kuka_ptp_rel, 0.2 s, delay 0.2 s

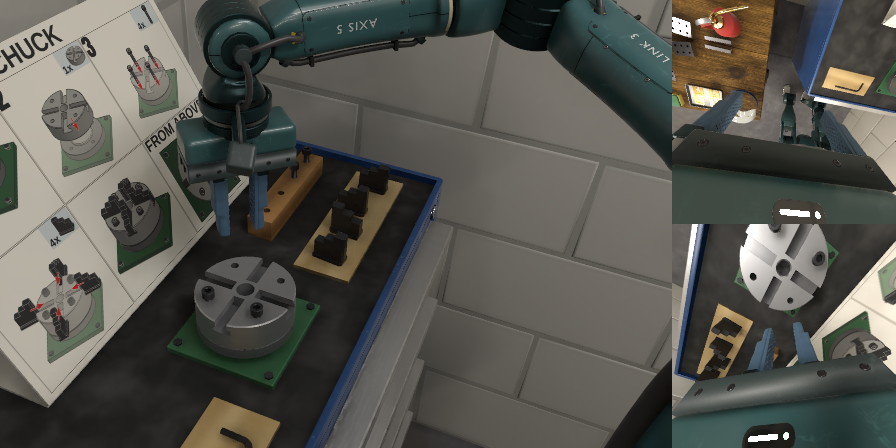R joints 108 37 -110 81 -74 84 85, 537 -218 97, 0 0 -100, 70 72 0, 27. L joints -32 138 50 92 130 -95 37, 435 259 285, 0 0 -100, 0 -100 0, 110. Torso joints 443. Base. Camera 245 276 552, 27 -73 -63, -92 -38 6

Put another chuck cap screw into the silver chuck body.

R: PTP_REL {A1 -0.78, A2 2.72, A3 0.85, A4 -1.86, A5 -1.44, A6 0.89, A7 -27.04}
